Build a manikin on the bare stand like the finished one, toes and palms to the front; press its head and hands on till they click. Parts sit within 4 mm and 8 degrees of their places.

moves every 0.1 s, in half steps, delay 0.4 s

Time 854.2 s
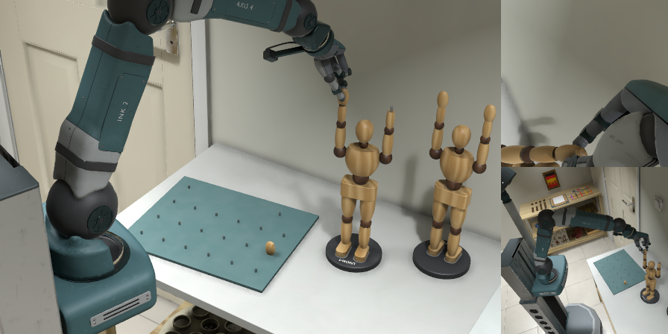C532 R540692631537592486534500594004t515532625i516558626m506545566e452615554

R500500496503512510500t500480499i499522498m500498504
R500504494505514512500i500520499m500499505
R501506492505514510500t500489500i500512500m500500505
R497508490505512508500
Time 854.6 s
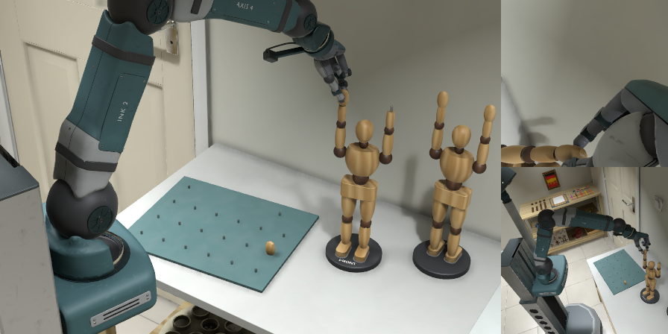C532 R540693631537592486534500594009t515529625i515562626m506545566e452615554

R497508490503510508500m500500502
R497508490502508506500m500500501
R499506492502506504500m500500501
R498504494502504502500t500501500
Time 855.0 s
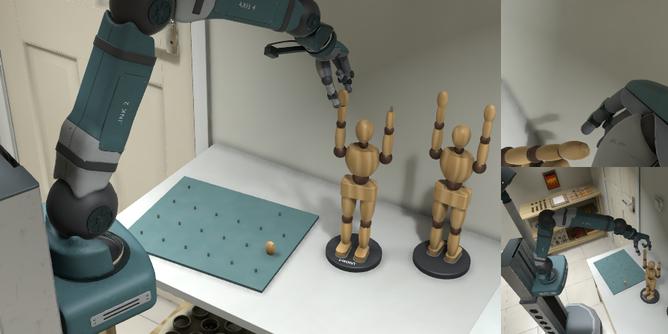C532 R540693630529595486543500590037t515511624i515582625m506544572e453615554

hold
R500500500
hold
Rt500505500i500495500
